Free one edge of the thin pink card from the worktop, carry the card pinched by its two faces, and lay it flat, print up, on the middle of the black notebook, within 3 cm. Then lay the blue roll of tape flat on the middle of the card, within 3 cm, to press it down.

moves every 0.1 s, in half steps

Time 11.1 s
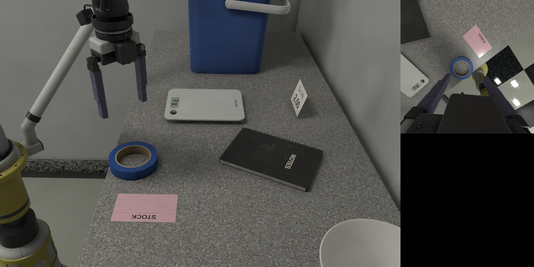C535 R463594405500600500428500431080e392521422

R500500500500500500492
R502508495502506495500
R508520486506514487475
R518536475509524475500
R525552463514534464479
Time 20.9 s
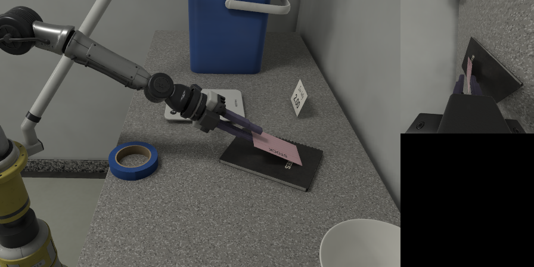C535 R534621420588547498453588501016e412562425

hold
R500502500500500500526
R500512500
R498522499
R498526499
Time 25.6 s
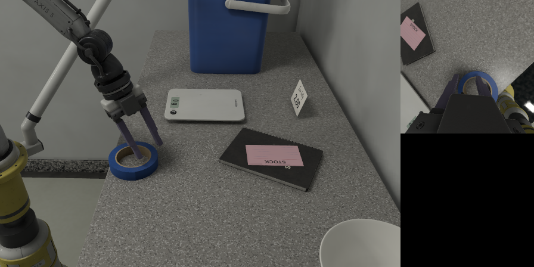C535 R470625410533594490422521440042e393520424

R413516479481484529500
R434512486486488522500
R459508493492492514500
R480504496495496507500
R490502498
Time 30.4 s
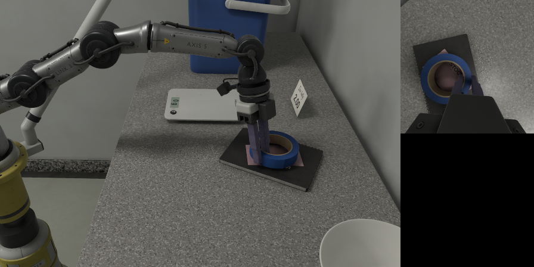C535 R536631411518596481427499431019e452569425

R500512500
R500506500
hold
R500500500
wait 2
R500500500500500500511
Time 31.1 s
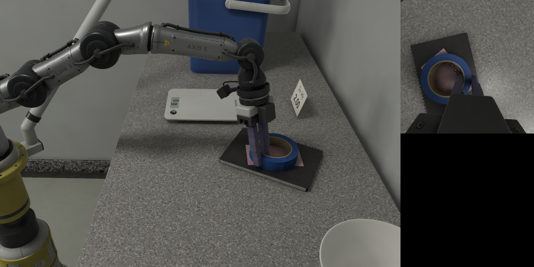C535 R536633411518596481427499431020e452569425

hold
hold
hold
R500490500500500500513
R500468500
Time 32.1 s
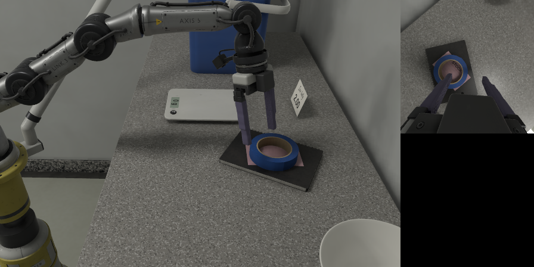C535 R532613411518596480427500431079e450565425

R477454503
R484474502
hold
hold
hold
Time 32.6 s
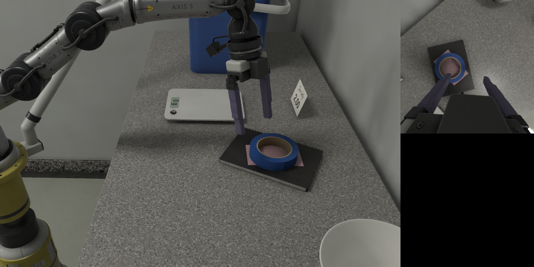C535 R530608412518596480427500431080e446559426

hold
hold
hold
hold
hold
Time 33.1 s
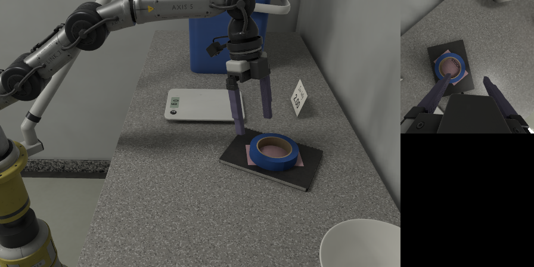C535 R530608412518596480427500431080e446559426

done
